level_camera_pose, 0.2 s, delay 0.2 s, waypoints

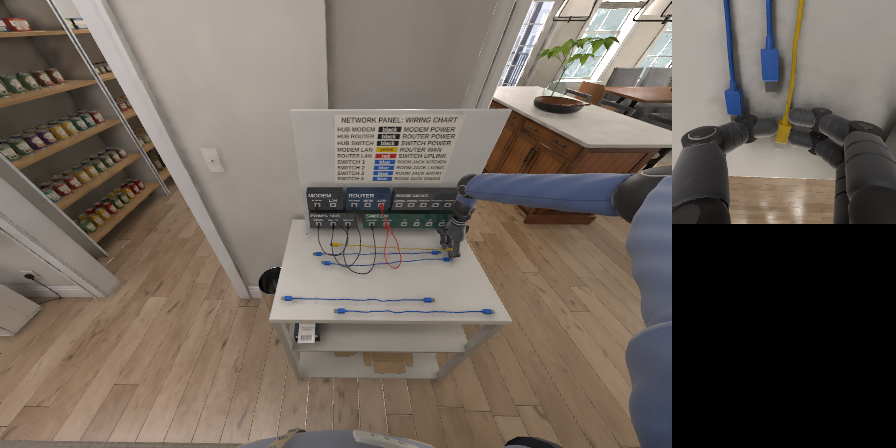R 527 809 698, 9 100 -1, 4 1 100, 11, tips 0 -18 159, 15 14 160, -15 16 161. Base. Head 0 42. Camera 813, 0 67 74, 100 0 0
R632702424509600499504501600011t500500500i500500500m500500500 B500500500 E500500

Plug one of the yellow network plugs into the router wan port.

R632703424509600499504501600010t500498500i500492500m500502499 E501500
